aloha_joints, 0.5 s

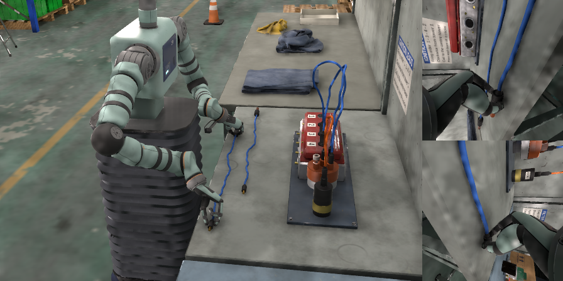R joints -2 72 -45 119 11 -84 83, 307 -458 812, 1 -64 -77, 100 2 0, 5, tips 13 26 104, 13 52 106, 6 36 62. L joints 13 27 -63 119 27 -142 104, 296 174 814, -1 58 -82, -100 -2 0, 8, tips 13 -24 104, 13 -54 105, 5 -37 62. Torso joints 311. Base. Camera 572 -1705 1729, -18 88 -45, 98 18 -4
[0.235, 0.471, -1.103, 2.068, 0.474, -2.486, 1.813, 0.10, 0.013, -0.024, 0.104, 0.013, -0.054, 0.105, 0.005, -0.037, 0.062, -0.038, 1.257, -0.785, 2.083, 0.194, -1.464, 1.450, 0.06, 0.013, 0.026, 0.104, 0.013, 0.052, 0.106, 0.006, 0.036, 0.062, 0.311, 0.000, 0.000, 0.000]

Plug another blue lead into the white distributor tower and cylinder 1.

[0.235, 0.471, -1.104, 2.069, 0.474, -2.486, 1.813, 0.00, 0.014, -0.039, 0.100, 0.015, -0.041, 0.101, 0.005, -0.037, 0.056, -0.039, 1.257, -0.785, 2.083, 0.194, -1.463, 1.451, 0.00, 0.014, 0.041, 0.099, 0.015, 0.037, 0.100, 0.006, 0.036, 0.057, 0.311, 0.000, 0.000, 0.000]
